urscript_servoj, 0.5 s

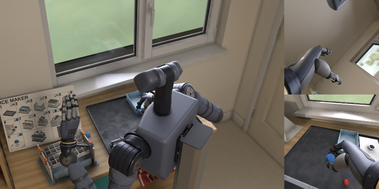R joints -31 39 23 111 53 -49 42, 398 -416 104, 21 52 -83, 81 -56 -15, 26, tips 15 25 124, 24 66 125, 6 67 125, -10 43 56, -22 42 51. L joints 1 14 7 138 -26 30 51, 393 167 589, 73 -49 47, 55 4 -83, 96, tips 15 12 123, 21 -106 124, 4 -106 125, -13 -107 122, -28 -104 102. Torso joints 814. Base. Camera -402 930 1532, 39 -66 -64, -85 -53 3
servoj([-0.5424, 0.6774, 0.4012, 1.9445, 0.9209, -0.8612, 0.7337]) # right
rq_move(185) # right
set_thumb([0.015, 0.025, 0.124]) # right
set_index([0.024, 0.066, 0.125]) # right
set_middle([0.006, 0.067, 0.125]) # right
set_ring([-0.010, 0.043, 0.056]) # right
set_little([-0.022, 0.042, 0.051]) # right
servoj([0.0200, 0.2452, 0.1191, 2.4041, -0.4583, 0.5305, 0.8921]) # left
rq_move(0) # left
set_thumb([0.015, 0.012, 0.123]) # left
set_index([0.021, -0.106, 0.124]) # left
set_middle([0.004, -0.106, 0.125]) # left
set_ring([-0.013, -0.107, 0.122]) # left
set_little([-0.028, -0.104, 0.102]) # left
set_torso([0.814])
set_base([0.000, 0.000, 0.0000])

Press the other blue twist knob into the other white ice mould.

servoj([-0.3417, 0.5092, 0.2146, 1.9105, 0.9485, -0.7989, 0.8327]) # right
rq_move(225) # right
set_thumb([0.016, 0.038, 0.121]) # right
set_index([0.023, 0.060, 0.124]) # right
set_middle([0.006, 0.060, 0.123]) # right
set_ring([-0.010, 0.042, 0.056]) # right
servoj([0.0204, 0.2450, 0.1193, 2.4037, -0.4579, 0.5313, 0.8921]) # left
